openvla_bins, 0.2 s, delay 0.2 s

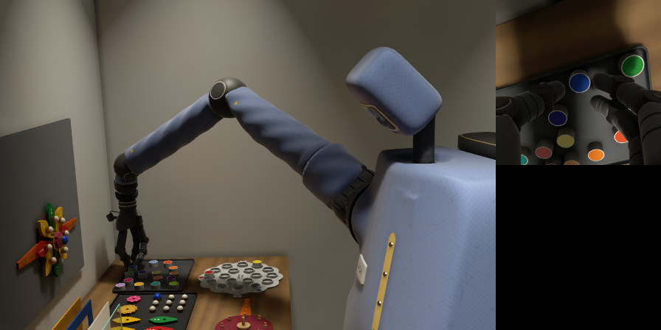R -398 320 1926, 4 98 18, 41 -19 89, 31, tips 0 -28 177, 15 26 178, -15 26 179. Base. Camera 707, -4 -98 -18

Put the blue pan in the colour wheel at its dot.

128 127 128 128 127 128 53 128 128 128 128 128 128 128 128 128 128 128 128
